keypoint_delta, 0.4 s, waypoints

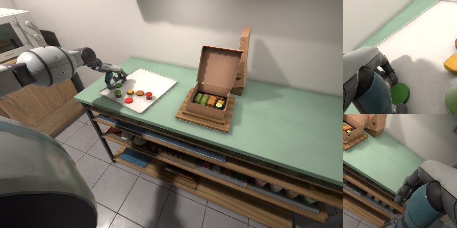R 433 247 7, 0 100 1, 37 -1 93, 22, tips 21 36 153, 30 80 154, 6 79 154. L -329 534 809, 3 100 1, -61 2 -79, 30, tips 24 -23 134, 24 -93 136, 9 -54 92. Base. Head 44 44. Camera 539, 0 69 72, 100 0 0

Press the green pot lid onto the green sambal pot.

R500499500t500500500m500500500 L500501500506501507494501492t500494499i501509499m500500500 B499500500 E500500
